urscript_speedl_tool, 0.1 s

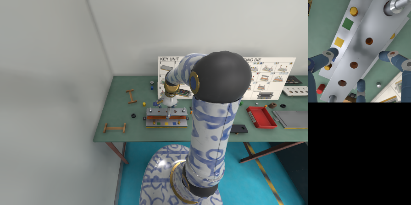R 79 601 407, -3 100 -2, 0 2 100, 82, tips 0 -53 147, 39 27 146, -39 27 146. Base. Camera 687, 0 79 61, 100 0 0

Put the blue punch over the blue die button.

speedl(in_tool([0.002, 0.004, -0.043, 0.00, 0.00, 0.00]), a=5)
rq_move(108)
set_thumb([0.000, 0.013, 0.000])
set_index([0.000, 0.000, 0.000])
set_middle([0.013, -0.006, 0.001])
set_base([0.000, 0.000, 0.00])
